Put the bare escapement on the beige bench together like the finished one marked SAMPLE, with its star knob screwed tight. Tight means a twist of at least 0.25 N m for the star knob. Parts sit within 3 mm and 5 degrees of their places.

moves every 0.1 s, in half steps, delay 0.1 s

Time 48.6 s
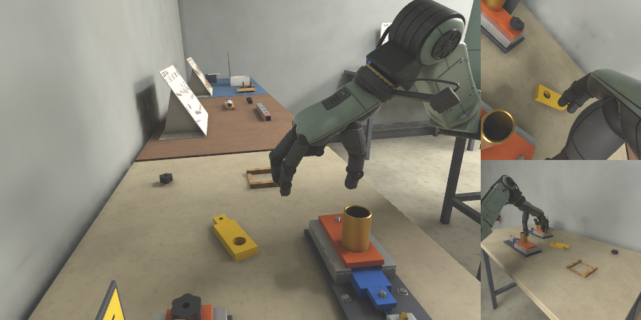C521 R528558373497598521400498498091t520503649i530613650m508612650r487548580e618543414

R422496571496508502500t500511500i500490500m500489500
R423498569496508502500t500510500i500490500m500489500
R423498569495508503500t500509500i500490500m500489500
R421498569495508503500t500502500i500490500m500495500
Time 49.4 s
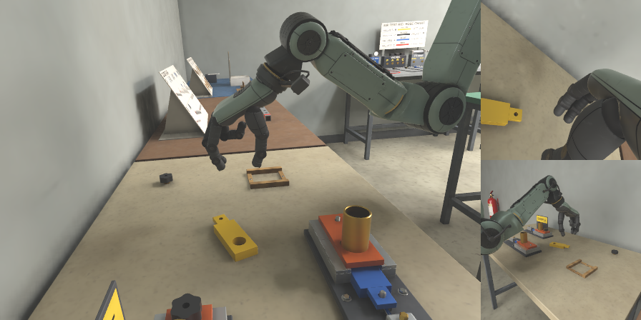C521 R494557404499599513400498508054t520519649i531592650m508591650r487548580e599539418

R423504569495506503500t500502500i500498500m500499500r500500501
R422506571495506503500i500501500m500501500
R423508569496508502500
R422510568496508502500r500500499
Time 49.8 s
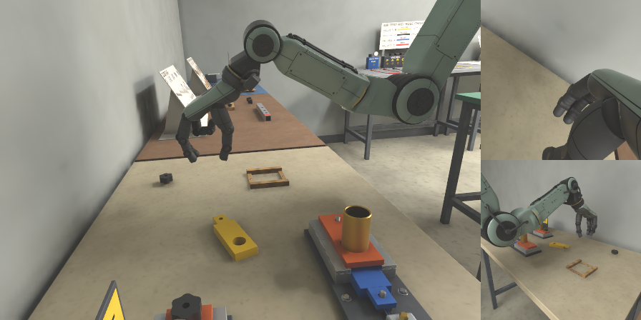C521 R477558419499600509401498514049t520522649i531590650m508590650r487548580e587534423

R422514568495508503500
R423518566495506503500
R426522566496506505500
R431532563496508505500
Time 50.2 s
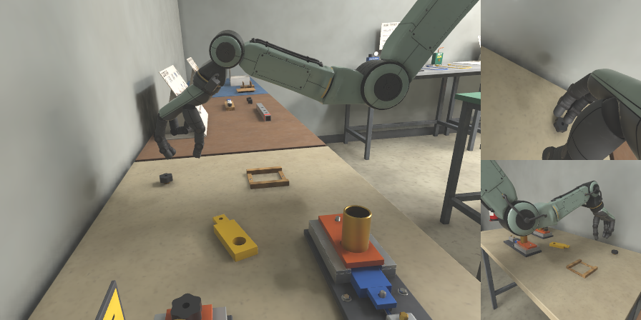C521 R460562434499600505402498519049t520522649i531590650m508590649r487548580e574526429

R438540555496508505500
R453544539
R470548524497502503500
R486540511
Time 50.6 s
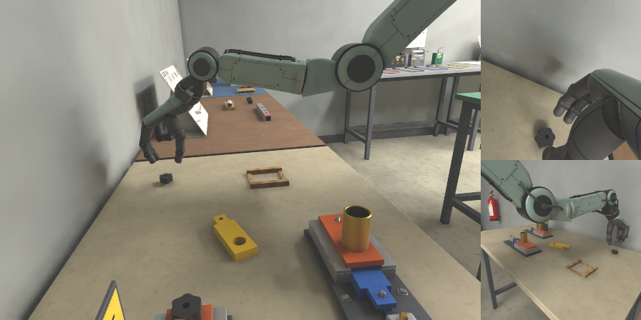C521 R447570446498600502403498524049t520522649i531590650m508590649r487548579e564517434

R495526503500502503500
R500516497
hold
hold
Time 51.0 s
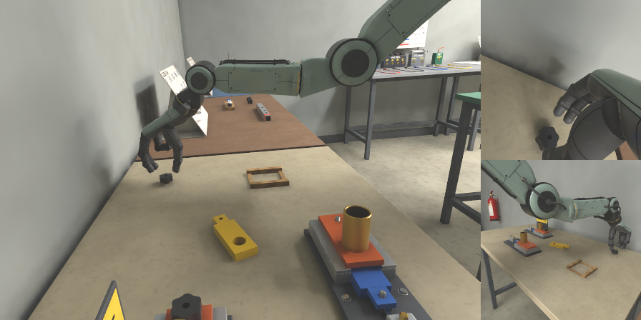C521 R444576447497600501403497525049t520522649i531590650m508590649r487548579e562515435

hold
R501510498
R501522498499498502500
R501526498
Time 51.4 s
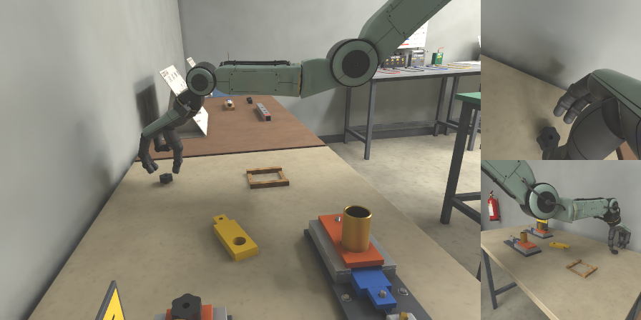C521 R445577447497600501403497525049t520522649i531590650m508590649r487548579e562515435

R502522501
R500516500
R500510500
hold
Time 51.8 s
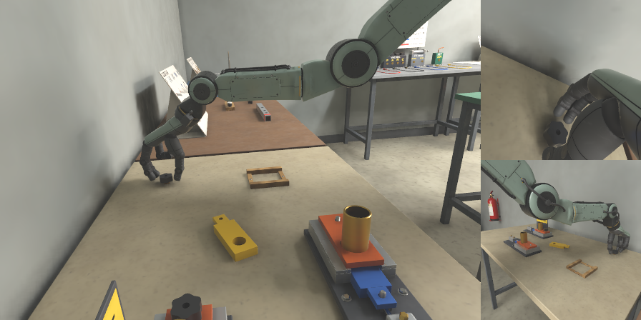C521 R445582447497600500403497524049t520522649i531590650m508590649r487548579e562515435

hold
R500500500
hold
Rt500502500i500498500m500499500
Rt500505500i500495500m500496500
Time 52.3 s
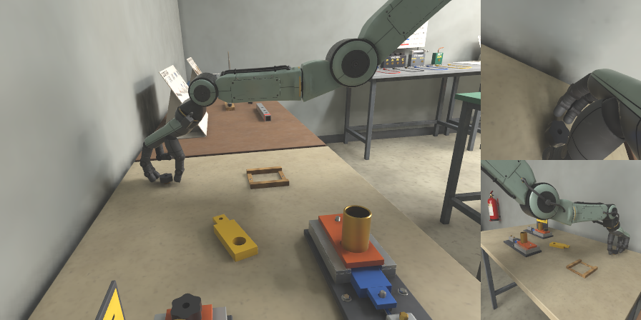C521 R445583447496600500403496524049t520522649i531590650m508590649r487548579e562515435

Rt500505500
Rt500505500i500495500m500496500
Rt500504500i500495500m500496500
Rt500504500i500495500m500496500
